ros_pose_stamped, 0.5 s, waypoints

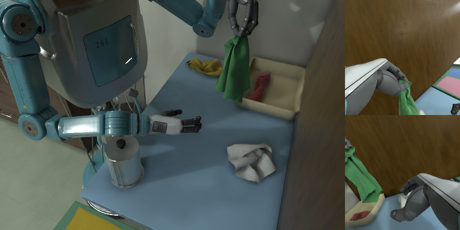R 454 -6 1002, 2 93 -36, 100 2 10, 56, tips 15 11 124, 21 82 125, 4 83 125. L 495 160 1228, 29 -55 -79, -93 3 -37, 0, tips 16 -45 122, 21 -57 125, 4 -54 123. Base. Camera 791 -495 1582, -45 55 -70, 77 63 0
right_pose: {position: {x: 0.4538, y: -0.0065, z: 1.0021}, orientation: {x: -0.560, y: -0.607, z: -0.423, w: 0.373}}
right_gripper: {position: 0.0562}
right_thumb: {thumb_x: 0.0147, thumb_y: 0.0112, thumb_z: 0.1242}
right_index: {index_x: 0.0212, index_y: 0.0823, index_z: 0.1253}
right_middle: {middle_x: 0.0037, middle_y: 0.0826, middle_z: 0.1253}
left_pose: {position: {x: 0.4955, y: 0.1597, z: 1.2280}, orientation: {x: 0.619, y: -0.714, z: 0.319, w: 0.073}}
left_gripper: {position: 0.0000}
left_thumb: {thumb_x: 0.0164, thumb_y: -0.0447, thumb_z: 0.1218}
left_index: {index_x: 0.0213, index_y: -0.0566, index_z: 0.1249}
left_middle: {middle_x: 0.0044, middle_y: -0.0540, middle_z: 0.1234}
base: {forward: 0.0000, left: 0.0000, turn_left: 0.000}

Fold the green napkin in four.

right_pose: {position: {x: 0.4526, y: -0.0066, z: 1.0571}, orientation: {x: -0.560, y: -0.607, z: -0.422, w: 0.374}}
right_gripper: {position: 0.0564}
right_thumb: {thumb_x: 0.0148, thumb_y: 0.0110, thumb_z: 0.1241}
right_index: {index_x: 0.0212, index_y: 0.0820, index_z: 0.1253}
right_middle: {middle_x: 0.0037, middle_y: 0.0824, middle_z: 0.1254}
left_pose: {position: {x: 0.4943, y: 0.1597, z: 1.2830}, orientation: {x: 0.618, y: -0.714, z: 0.319, w: 0.073}}
left_thumb: {thumb_x: 0.0185, thumb_y: -0.0621, thumb_z: 0.1136}
left_index: {index_x: 0.0200, index_y: -0.0406, index_z: 0.1178}
left_middle: {middle_x: 0.0049, middle_y: -0.0503, middle_z: 0.1212}
base: {forward: -0.0001, left: 0.0001, turn_left: 0.000}
